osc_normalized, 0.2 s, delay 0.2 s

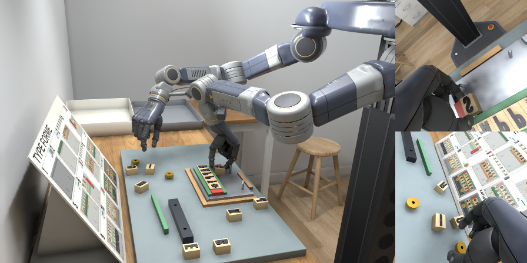R 624 -170 88, 9 11 -99, 64 75 14, 24, tips 15 20 124, 15 74 125, 7 43 74, -10 40 66, -21 39 60. L 431 -61 54, 30 1 -95, 95 1 30, 16, tips 15 -26 124, 15 -69 125, 6 -45 63, -10 -42 56, -22 -41 51. Base. Camera 756 858 518, -25 -90 -35, -97 26 3

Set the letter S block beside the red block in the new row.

[0.000, 0.000, 0.000, 0.000, 0.000, 0.000, 0.50, 0.000, 0.000, 0.000, 0.000, 0.000, 0.000, 0.000, 0.000, 0.000, 0.000, 0.000, 0.000, 0.000, 0.000, 0.000, 0.000, -0.002, 0.048, 0.000, 0.000, 0.000, 0.51, 0.000, 0.011, 0.001, -0.001, -0.021, 0.001, 0.000, 0.000, 0.000, 0.000, 0.000, 0.000, 0.000, 0.000, 0.000, 0.000, 0.000, 0.000]
